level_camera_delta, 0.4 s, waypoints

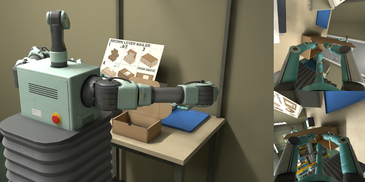R 215 651 1664, -54 53 66, -9 74 -67, 28, tips 0 -22 147, 19 11 147, -19 11 147. L -138 654 1888, 82 53 -21, 56 -74 37, 29, tips 0 23 147, 19 -11 147, -19 -11 147. Base. Camera 1703, 0 33 94, 100 -1 0

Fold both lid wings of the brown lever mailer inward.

R470529536500500500501t500499500i500501500m500500500 L544529489500500500501i501500500m499500500 B500500500
